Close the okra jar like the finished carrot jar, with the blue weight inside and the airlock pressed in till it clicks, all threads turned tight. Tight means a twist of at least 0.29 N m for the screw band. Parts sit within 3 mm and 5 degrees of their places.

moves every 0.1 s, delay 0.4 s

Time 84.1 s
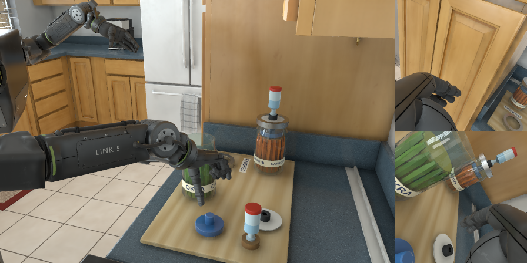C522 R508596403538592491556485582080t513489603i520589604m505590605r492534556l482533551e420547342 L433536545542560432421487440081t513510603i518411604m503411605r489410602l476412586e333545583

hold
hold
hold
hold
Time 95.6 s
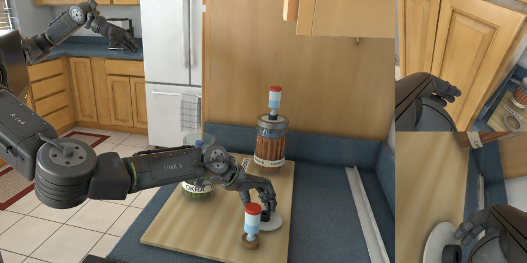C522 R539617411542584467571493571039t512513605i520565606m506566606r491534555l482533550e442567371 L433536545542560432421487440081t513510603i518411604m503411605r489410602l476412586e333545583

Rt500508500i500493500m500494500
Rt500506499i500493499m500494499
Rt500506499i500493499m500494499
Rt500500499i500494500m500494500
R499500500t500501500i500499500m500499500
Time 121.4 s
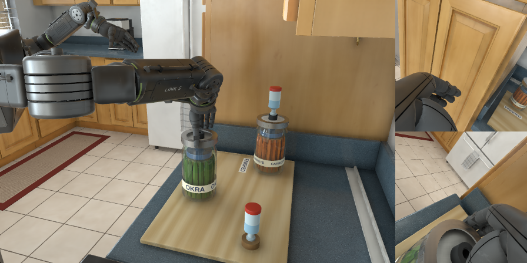C522 R499580442500600500504500600080t513484601i518593603m503591605r490591602l477583589e447528368 L433536545542560432421487440081t513510603i518411604m503411605r489410602l476412586e334545583

Rr500497501
R499500498500502500500m500496501r500496501
R500501499500512500500t501510502i499491503m500495501
R500501499500524500500t501509502i499490503r500496501
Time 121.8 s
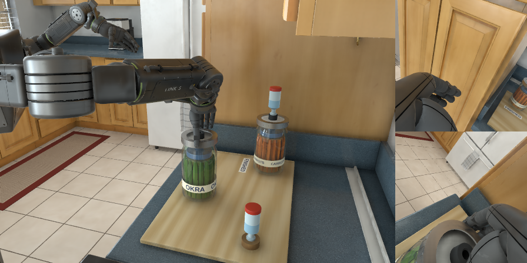C522 R499580442500600500504500600080t513485601i518591604m504589605r490586602l477582589e447528368 L433536546542560432421487440081t513510603i518411604m503411605r489410602l476412586e334545583

R500501499500536500500
R499501500501543499500e490482490
R500501500501547499500t498508502
R500501500501548499500
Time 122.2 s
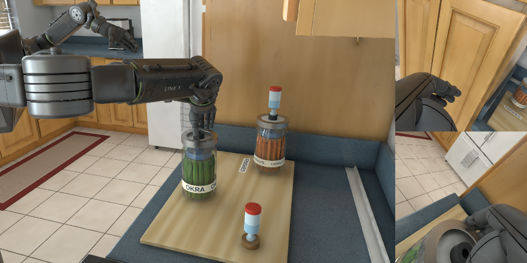C522 R499580442500600499507501600080t513488602i518591603m503590605r490586602l477583588e447528368 L433536545542560432421487440081t513510603i518411604m503411605r489410602l476412586e334545583

R500501500501549500500
R500501499501549499500
R501501499501549499500
R501501498501550498500e511490523
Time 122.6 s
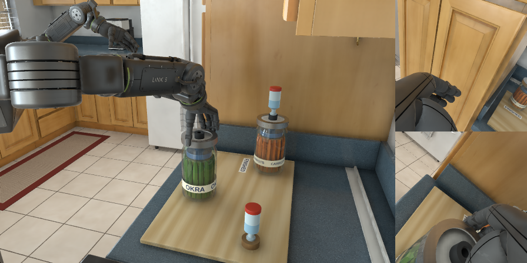C522 R499580442500600499550501587080t514488602i517591603m503590605r489586602l477583588e443523364 L433536546542560432421487440081t513510603i518411604m503411605r489410602l476412586e334545583

R501501498501550498500t498508501r501496501
R501501498500550499500
R501501498500549499500e515492536
R501501498500549499500e514487542
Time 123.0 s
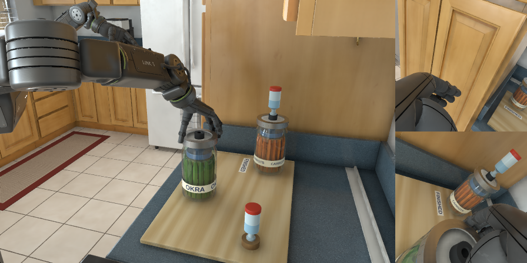C522 R499580443499600499588501547080t513487602i518591603m504590605r489586602l477583588e444518367 L433536546542560432421487440081t513510603i518411604m503411605r489410602l476412586e334545583

R500501498500545499500i500489503e510481544
R500500498499539499500e506478543
R500500498499526499500
hold
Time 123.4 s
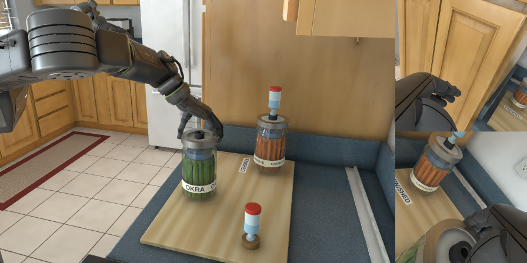C522 R500581443499600500600501493080t513488602i518591603m504590605r490586602l477583588e448515376 L433536546542560432421487440081t513510603i518411604m503411605r489410602l476412586e334545583

hold
hold
hold
hold
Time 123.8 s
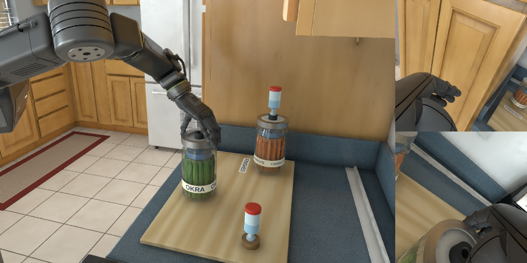C522 R500581442500600500586500450080t512488602i518590604m504589606r490586602l477583588e451509389 L433536546542560432421487440081t513510603i518411604m503411605r489410602l476412586e334545583

Rt500504501i499496501m500498500r500499500
Rt501500500i500499500m500500501r501500500l500501500
Rt500499499i500501499m500501499r500501500
Rt499498499i500502499m500502499r500502500l500501499
Rt499498499i500502499m500502498r500502500l500502499
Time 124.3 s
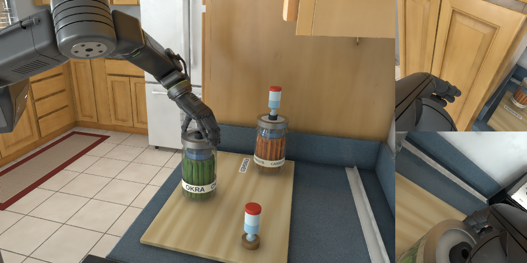C522 R501581442500600500584500446080t512487602i518590604m504589606r490586602l477583588e451508391 L433536546542560432421487440081t513510603i518411604m503411605r489410602l476412586e334545583

Rt499498499i500503499m500503499r500503500l500503499
Rt499495497i500506496m500508495r500510496l500508495
Rt500496498r500510495l500510492
Rt499497499i499504497
Rr499504497
hold
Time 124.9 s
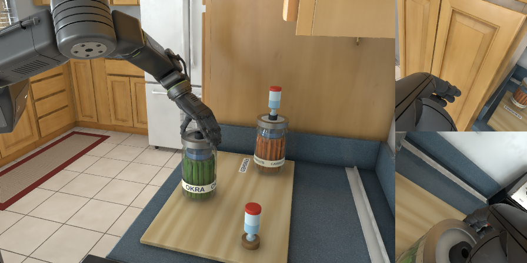C522 R500581442500600500584500446080t512484600i518592602m504592604r490589602l477586587e451508391 L433536546542560432421487440081t513510603i518411604m503411605r489410602l476412586e334545583

Ri500501500m499500500
R499500499500494500500t501500500
R499500499500482500500t502500500
R498500499500468500500e493500475
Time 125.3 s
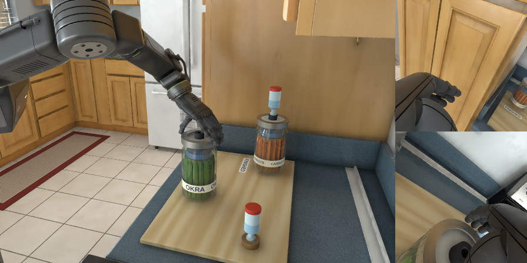C522 R501581442500600500584500446080t511480598i518598599m504599600r490599597l477594582e451508391 L433536546542560432421487440081t513510603i518411604m503411605r489410602l476412586e334545583

R497500499501456501500l499503498e491512460
R497499499501448501500e489525450
R497499498501443500500
R498499498501441499500
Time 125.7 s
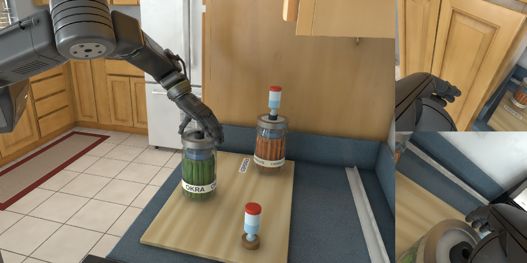C522 R501581442500600500588500452080t512480598i518599599m503599600r489600596l477594581e451508389 L433536546542560432421487440081t513510603i518411604m503411605r489410602l476412586e334545583

R497499498501441499500e486522464
R497499499501441499500
R498498498501441499500
R499498498501442499500
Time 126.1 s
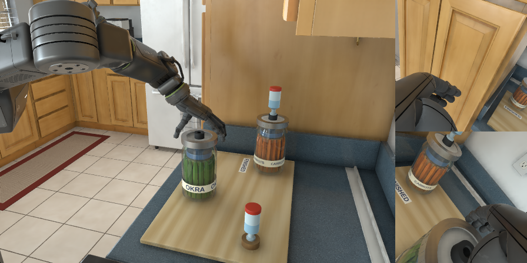C522 R500581443499600500600501505080t513480598i518599599m503599600r489600596l476597579e447514375 L433536545542560432421487440081t513510603i518411604m503411605r489410602l476412586e334546583

R500498498502442499500
R499498499502446500500
R499498499502453500500
R498498500502465500500
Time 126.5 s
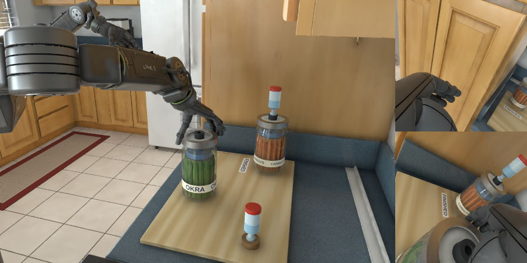C522 R499581442499600498568502573080t513480598i518599599m503599600r489600596l476597579e443522364 L433536545542560432421487440081t513510603i518411604m503411605r489410602l476412586e334545583

hold
R498499500501491500500
hold
hold
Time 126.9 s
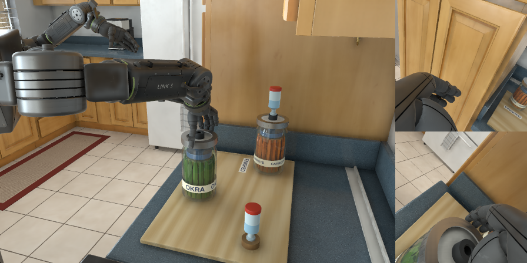C522 R499581442500600499521501598080t513480598i518599599m503599600r489600596l476597579e445527366 L433536545542560432421487440081t513510603i518411604m503411605r489410602l476412586e334545583

hold
Rt500503501i500497502m500497502r500498502l500497502
Rt500505502i500494503m500495503r500495503l500495504
Ri500494503m500495503r500495503
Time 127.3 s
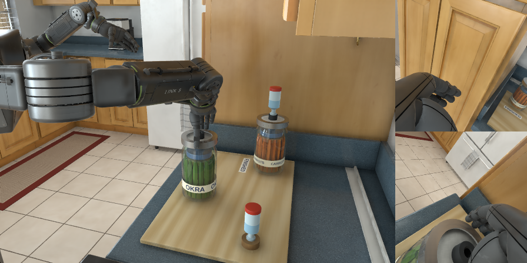C522 R499581442500600500504500600080t513480598i518599599m503599600r489600596l476597579e447529368 L433536545542560432421487440081t513510603i518411604m503411605r489410602l476412586e334545583

R499499499i500495503m500495503r500494503l500495504
Rm500495503r500495503l500496503
Rt500501501i500496502m500495502r500495502l500494504
Rt500502502i500498501m500495501r500495501
Rt500504502i500499500m500499500r500495501l500496502
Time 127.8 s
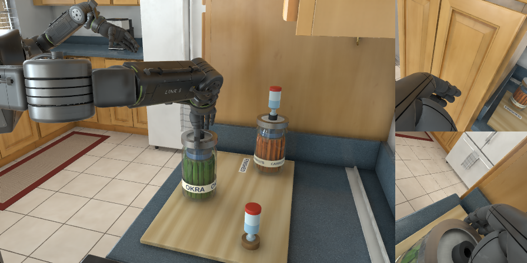C522 R499581442500600500504500600080t513484600i518594601m503595602r489596599l476593582e447529368 L433536545542560432421487440081t513510603i518411604m503411605r489410602l476412586e334545583

Rt500505502r500494501l501496502
Rt500506502i500497501m500499500r500497500l500499500
Rt500510503i500494502m500496501r500499500l500501500
Rt500513503i500492503m500495501r500498501
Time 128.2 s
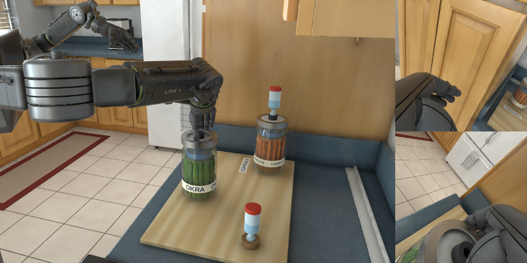C522 R499581442500600500504500600080t513485601i518591603m503590605r489590602l476586587e447529368 L433536545542560432421487440081t513510603i518411604m503411605r489410602l476412586e334545583

R499500499500502500500r500497501
R499500499500512500500
R500501500500524500500i499493502m500495501e493491491
R500501500500536500500t500510502
R500501500500543499500
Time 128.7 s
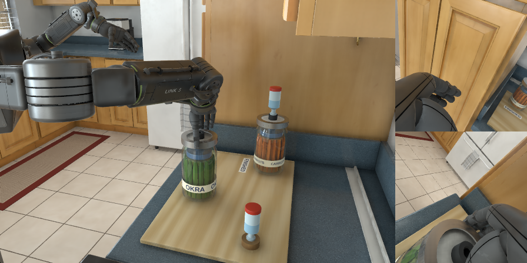C522 R499581442500600500504500600080t512487602i518590603m503590605r489587602l476585587e447529368 L433536545542560432421487440081t513510603i518411604m503411605r489410602l476412586e334545583

R500501500501547499500
R500501501501548499500t497509502i499491503m501494501r501497501e496478501
R501501501501548500500
R501501500501549499500
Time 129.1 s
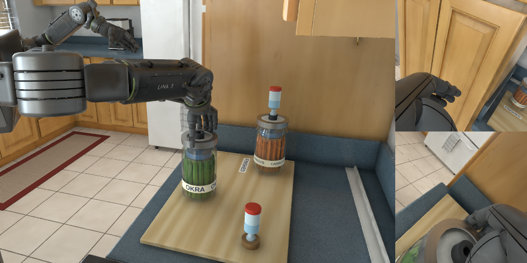C522 R499581442500600499532501595080t514489603i518591603m503591605r489587602l476585587e445527365 L433536545542560432421487440081t513510603i518411604m503411605r489410602l476412586e334545583

R502501499501549499500
R502501499500549499500
R502501499500549499500e514490530
R502501498500550499500
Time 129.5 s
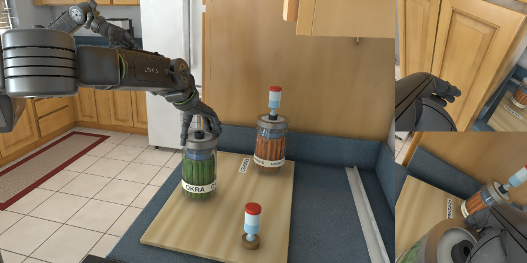C522 R499581442499600499576501565080t513488603i518591603m503591605r489587602l476585587e443520365 L433536546542560432421487440081t513510603i518411604m503411605r489410602l476412586e334545583

R501501498500550499500
R501501498500549499500e513484543
R501501497499544499500e509477546
R500500497499538500500e505474545
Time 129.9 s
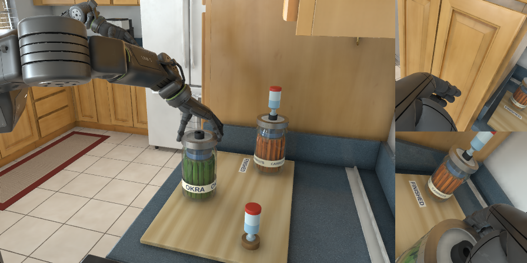C522 R500581443499600500599501514080t513488602i519591604m504590605r490587602l476585587e446517371 L433536546542560432421487440081t513510603i518411604m503411605r489410602l476412586e334545583

R500500497499526500500
hold
hold
Rt500511503i498493502m500495501r501499500
